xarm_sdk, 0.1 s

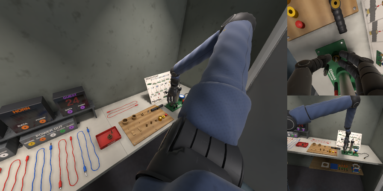R 317 -947 51, 0 -1 -100, 69 -72 1, 20, tips 0 -22 176, 15 21 178, -15 20 177. Base. Head -57 33. Camera 100 -85 701, 45 -70 -55, -84 -54 0
arm.set_servo_cartesian([317.5, -947.1, 50.9, 179.3, 0.3, 43.6])
arm.set_gripper_position(112)
arm.move_thumb(0.0, -21.9, 175.7)
arm.move_index(15.2, 21.5, 177.9)
arm.move_middle(-15.2, 19.8, 176.9)
base.move(0.0, 0.0, 0.0)
head.move(-57.3, 33.2)

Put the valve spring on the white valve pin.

arm.set_gripper_position(127)
arm.move_thumb(0.0, -22.7, 175.9)
arm.move_index(15.2, 22.5, 177.9)
arm.move_middle(-15.2, 20.9, 177.2)
